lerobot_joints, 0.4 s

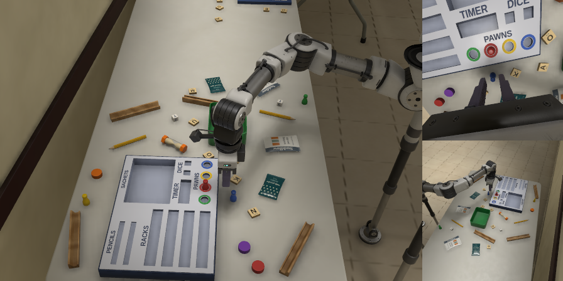R joints 14 103 -91 77 103 -91 63, 784 256 87, 1 0 -100, 1 -100 0, 28. Torso joints 473. Base. Camera 797 1137 1056, 2 -73 -69, -100 -4 1
{"j1.pos": 13.7, "j2.pos": 102.9, "j3.pos": -91.5, "j4.pos": 76.9, "j5.pos": 102.6, "j6.pos": -91.3, "j7.pos": 62.7, "grip.pos": 25, "t1.pos": 473.2, "forward.pos": 0.0, "left.pos": 0.0, "turn_left.pos": 0.0}

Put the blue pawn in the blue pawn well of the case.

{"j1.pos": 15.3, "j2.pos": 101.8, "j3.pos": -92.3, "j4.pos": 82.8, "j5.pos": 102.0, "j6.pos": -89.1, "j7.pos": 66.8, "grip.pos": 25, "t1.pos": 472.4, "forward.pos": -0.2, "left.pos": -0.3, "turn_left.pos": 0.0}
